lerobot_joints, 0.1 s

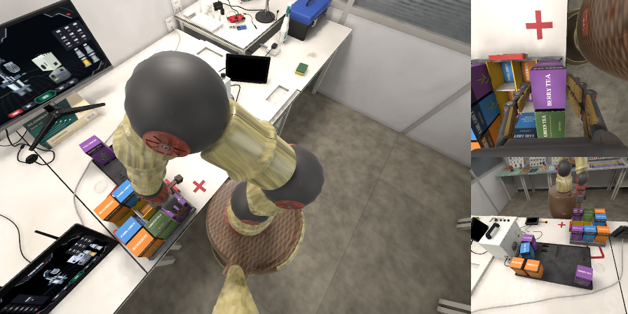R joints -24 -13 48 123 0 22 -61, 315 126 147, 1 0 -100, -100 10 -1, 74. Torso joints 234. Base. Camera 7 139 955, 23 -38 -89, -85 -53 0
{"j1.pos": -23.7, "j2.pos": -13.2, "j3.pos": 48.2, "j4.pos": 122.7, "j5.pos": 0.4, "j6.pos": 21.7, "j7.pos": -61.0, "grip.pos": 56, "t1.pos": 234.0, "forward.pos": 0.0, "left.pos": 0.0, "turn_left.pos": 0.0}

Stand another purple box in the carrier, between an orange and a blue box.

{"j1.pos": -23.8, "j2.pos": -14.7, "j3.pos": 46.5, "j4.pos": 123.5, "j5.pos": 0.3, "j6.pos": 24.1, "j7.pos": -60.8, "grip.pos": 69, "t1.pos": 234.0, "forward.pos": 0.0, "left.pos": -0.1, "turn_left.pos": 0.0}
